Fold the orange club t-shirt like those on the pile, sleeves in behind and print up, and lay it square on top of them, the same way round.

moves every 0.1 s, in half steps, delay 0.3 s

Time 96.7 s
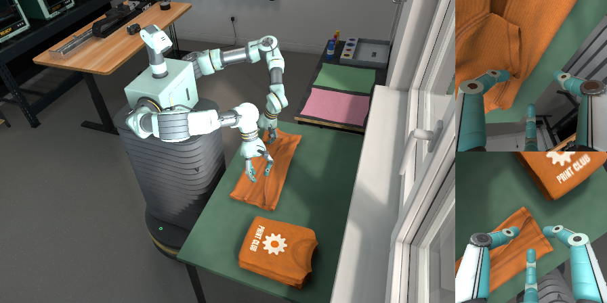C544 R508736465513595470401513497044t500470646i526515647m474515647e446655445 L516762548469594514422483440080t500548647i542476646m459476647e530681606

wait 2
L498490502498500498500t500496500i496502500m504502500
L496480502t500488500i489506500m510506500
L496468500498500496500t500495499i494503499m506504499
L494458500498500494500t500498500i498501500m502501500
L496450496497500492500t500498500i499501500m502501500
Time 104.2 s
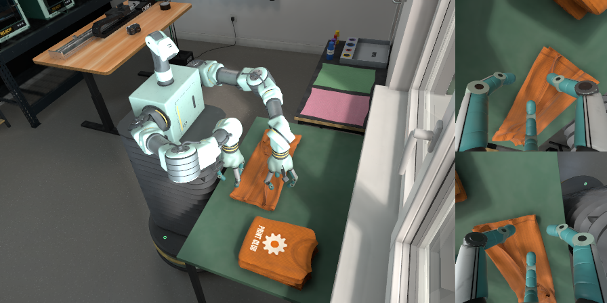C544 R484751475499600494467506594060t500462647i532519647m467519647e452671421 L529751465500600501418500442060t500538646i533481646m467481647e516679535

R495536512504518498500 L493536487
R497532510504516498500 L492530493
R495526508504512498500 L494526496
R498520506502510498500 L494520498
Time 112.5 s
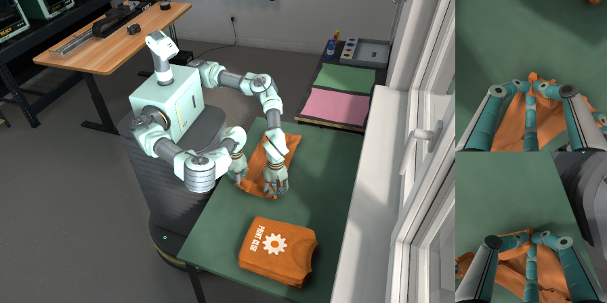C544 R488765486500600500491500600005t500487644i508504644m492506643e462685424 L525765468500600500418500442005t500511644i508496643m491494644e519687536

R509462521 L508462523
R510462527 L510462527
R512464529 L510462529
R512464531 L512464531
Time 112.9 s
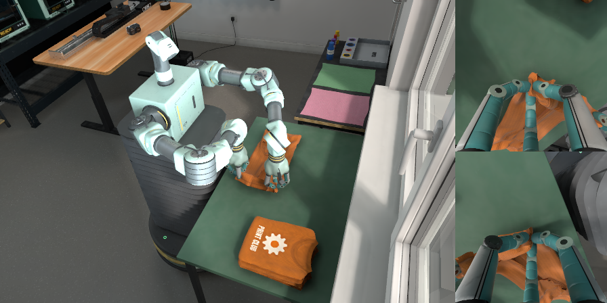C544 R489758488500600500491500600005t500487644i508504644m492506643e463680426 L526758471500600500418500442005t500511644i508496643m491494644e521682539

R512468533 L514466533
R512470533 L512472535
R514476535 L514474535
R514480535 L513480537
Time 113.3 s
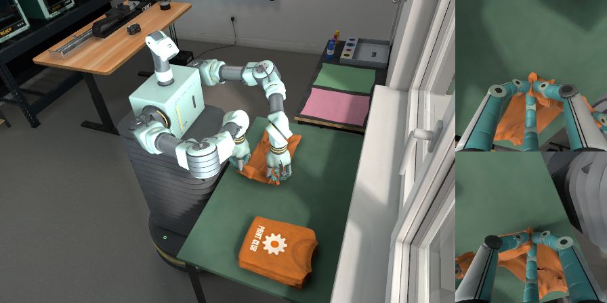C544 R492752493500600500491500600005t500487644i508504644m492506644e466676430 L528751475500600500418500442005t500511644i508496643m491494644e523677544

R513484537 L513482537
R513484537 L513484539
R515486539 L515486539
R515486539 L517488541
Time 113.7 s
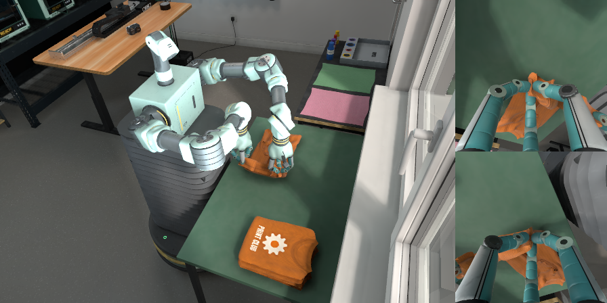C544 R494747498500600500491500600005t500487644i508504644m492506644e470673435 L531747481500600500418500442005t500511644i508496643m491494644e525673550

R515488541 L515490541
R515490541 L515490543500498500500
R515492541500498500500 L515490543
R517492541 L517492543
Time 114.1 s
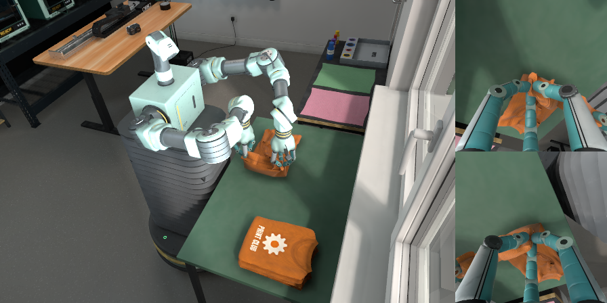C544 R497745505500600500491500600005t500487644i508504644m492506644e474672441 L534745488500600500418500442005t500511644i508496643m491494644e528671557

R515494541 L517494541
R515496541 L515496541
R515498541 L513498541
R515502539 L515500541
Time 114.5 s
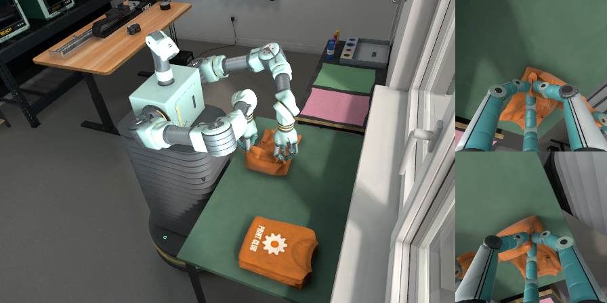C544 R500744512500600500490500599005t500487644i508504644m492506644e479672448 L537744495500600500419500442005t500511644i508496643m491494644e530669564

R515504539 L515502539
R513506539 L515504539
R513508539 L515508539
R513510539 L515510541
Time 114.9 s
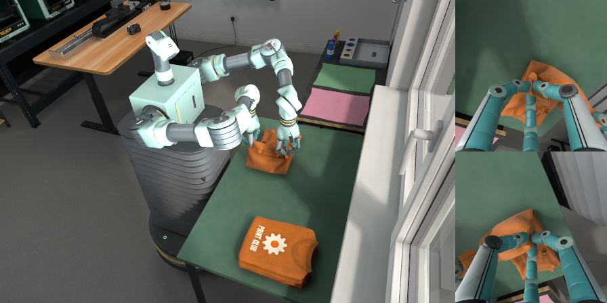C544 R503744520499600500490500599005t500487644i508504644m492506644e483672454 L540744502500600500419500442005t500511644i508496643m491494644e532668571

R515512537500498498500 L515512539
R515514537 L513512539500498500500
R513514537 L513514537
R514514535 L513514537
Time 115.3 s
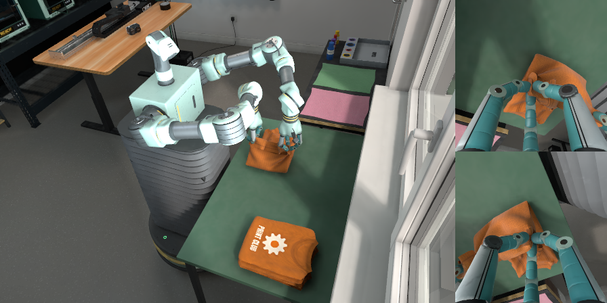C544 R506745527499600500490500599005t500487644i508504644m492506644e486673461 L544745510500600500419500442005t500511644i508496643m491494644e534669577

R512514535 L512516535
R512516535 L512516535
R512516533 L512516533
R512518531 L512518533
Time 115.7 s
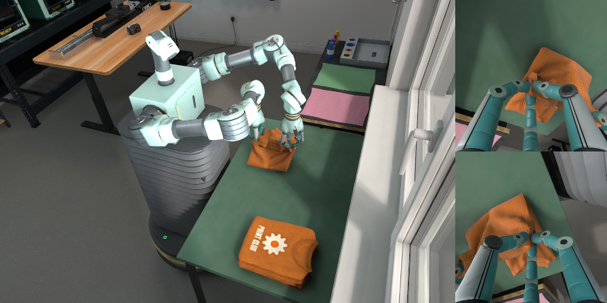C544 R510749534500600500489500599005t500487644i508504644m492506644e490676470 L547749517500600500419500441005t500511644i508496643m491494644e536671585

R512520531 L512520531
R510522529 L512522531
R510524529 L510522529
R508522527 L508522527
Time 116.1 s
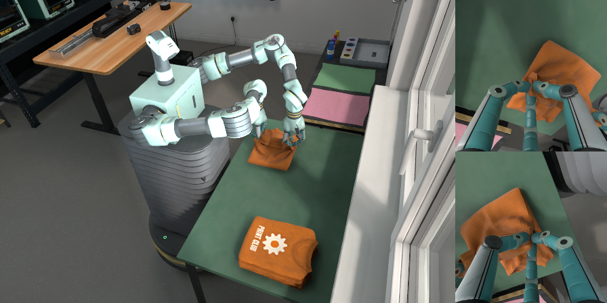C544 R512752540500600500489500599005t500487644i508504644m492506644e491678474 L549752523500600500419500441005t500511644i508496643m491494644e536672589

R508520525 L506522525
R507520521 L507520521
R505518516 L507516519
R503516514 L505514514
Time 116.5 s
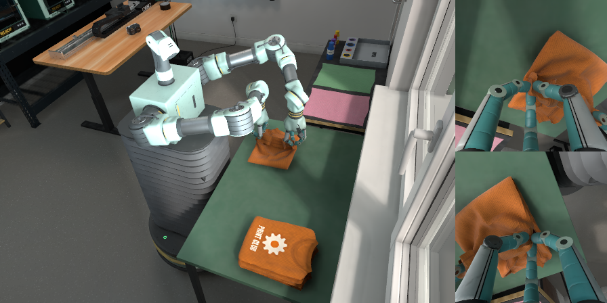C544 R514756545500600500489500599005t500487644i508504644m492506644e493682480 L552756528500600500419500441005t500511644i508496643m491494644e537675594

R503512512 L503512512
R501510510 L501510510
R502506506 L501506508
R500502502
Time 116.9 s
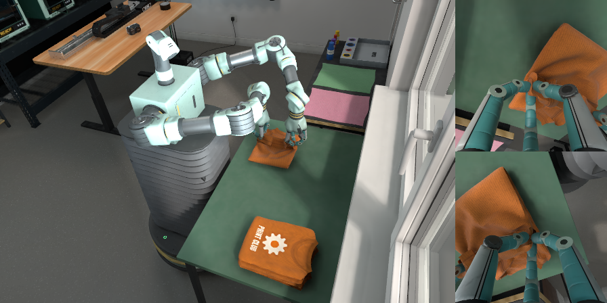C544 R516760548500600500489500599005t500487644i508504644m492506644e494685484 L553760532500600500419500441005t500511644i508496643m491494644e538677596

L498500500
R498498500
hold
hold
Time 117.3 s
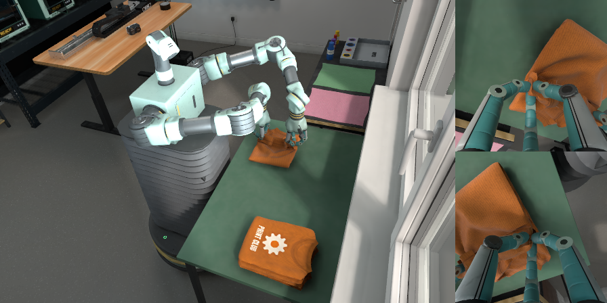C544 R517762550500600500489500599005t500487644i508504644m492506644e495686485 L554762533500600500419500441005t500511644i508496643m491494644e538678598

hold
hold
R496498498
L496496498
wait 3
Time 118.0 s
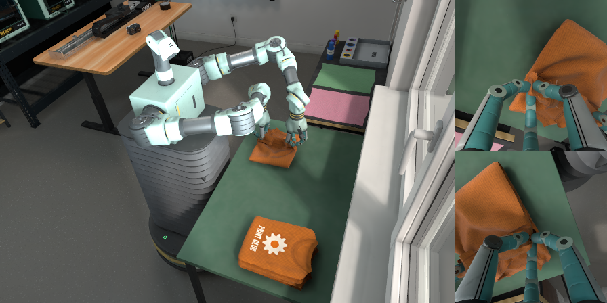C544 R517762550500600500489500599005t500487644i508504644m492506644e495686485 L554762533500600500419500441005t500511644i508496643m491494644e538678598

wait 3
R498500500 L498500500
R498504502 L498504502
R500508504 L500508504
R500508504 L500510504
R500510504 L500510504
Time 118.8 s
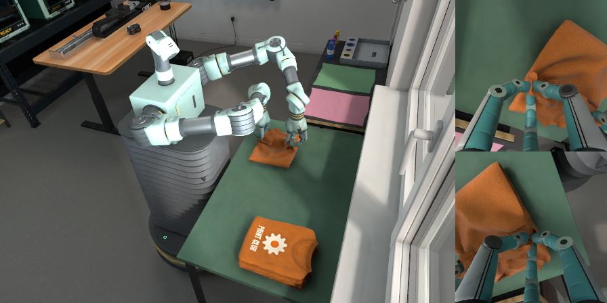C544 R517762550500600500489500599005t500487644i508504644m492506644e495686485 L554762533500600500419500441005t500511644i508496643m491494644e538678597

R498510504 L500510504
R498510504 L500508504
R498508504 L500508504
Ri482490487
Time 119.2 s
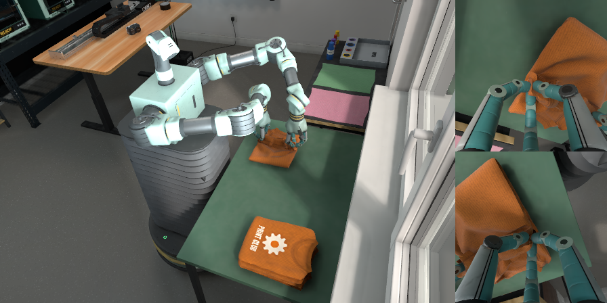C544 R517764551500600500489500599005t500487644i508504644m492506644e495688486 L554764534500600500419500441005t500511644i508496643m491494644e538680598

R498500500
hold
hold
hold
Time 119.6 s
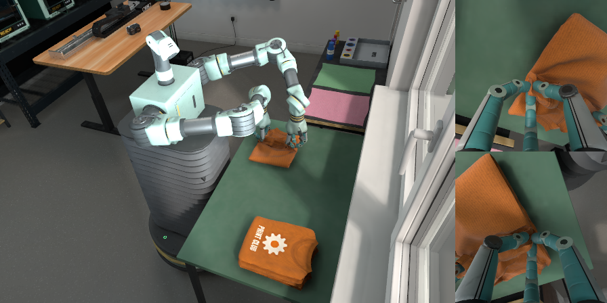C544 R517766551500600500489500599005t500487644i508504644m492506644e495689487 L555766535500600500419500441005t500511644i508496643m491494644e538681598

hold
R494494500504498498500t500511494i486492490m514491490 L498496498504498498500t500489494i487507491m515510490
R492492497506498498500t500495500i502502499m497500499 L500494496506498496500t500506500i503498499m498500498
R492492497510500497500t500477502i522513503m478511503 L500492494510500495500t500525502i522486503m479489502
R492494497510500497500t500471502i529517503m471515503 L500494494510500495500t500528503i529482504m472485503
R494496500510500495500t500476501i526515502m474514502 L500494496510500495500t500525502i526485503m474485503
R494496500508500495500t500489500i514508500m486508500 L500496498508500497500t500512500i514492501m486492501
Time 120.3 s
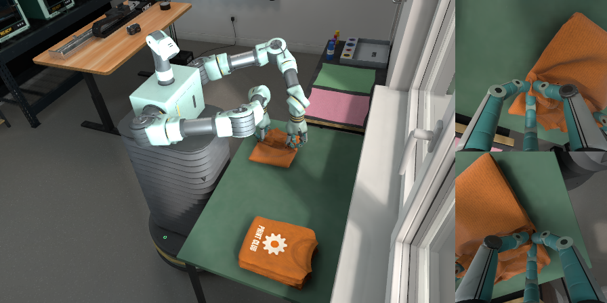C544 R517766551501600501488499599007t500486644i509505644m492506643e495689486 L555766534500600501420501440006t500513644i508496643m491494644e538680597

R494496502508500495500i505503500m495503500 L500494498508500497500t500504500i505497500m495497500
R494496500508500497500 L500494498508500497500
R494496500510500497500 L500494496510500495500
R494496498510500497500 L500496496510500495500
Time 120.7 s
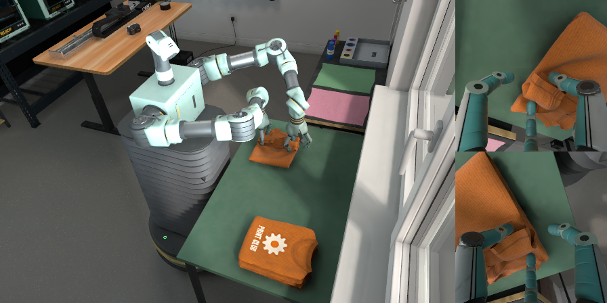C544 R516765551503600507488493599069t500457646i536521647m464521646e495691482 L555765534503600508420507441068t500543647i536479647m464479647e538679593

R494494498510500497500e496504476 L498496496510500495500
R492494499510500495500 L498496498510500497500
R494494500508500495500 L500494498508500497500
R494496500508500495500 L500494498508500495500
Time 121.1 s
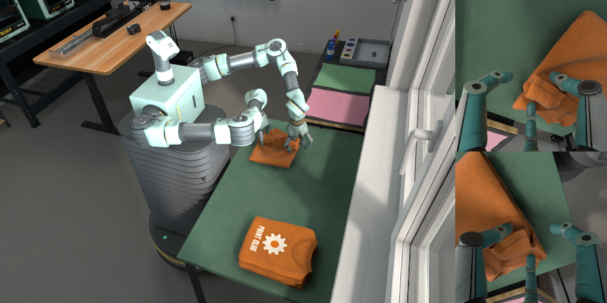C544 R516765552506599513488488599071t500457646i538522647m462522646e494692478 L556765534506599513420513441070t500543647i537479647m463479647e538677588

R494494500508500497500 L500494496508500495500
R494494500510500497500 L500494496510500495500
R494494500510500497500 L500494496510500497500
R494496500510500495500 L500492496510500497500
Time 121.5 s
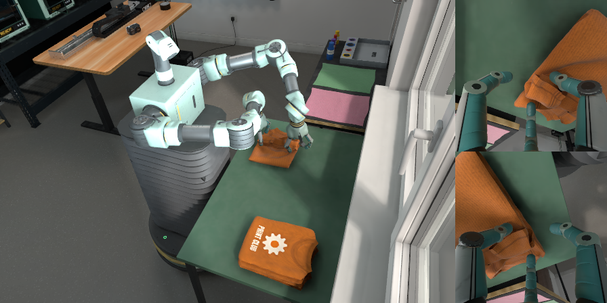C544 R515764552509598519488482598071t500457646i538522647m462522646e493693473 L557764533509598519421519442070t500543647i537479647m463479647e537676583

R494494500510500495500 L500494496508500495500
R494494498508500497500 L500494498508500495500
R494494500508500497500 L498494498510500495500
R494494500508500497500 L498492498510500497500
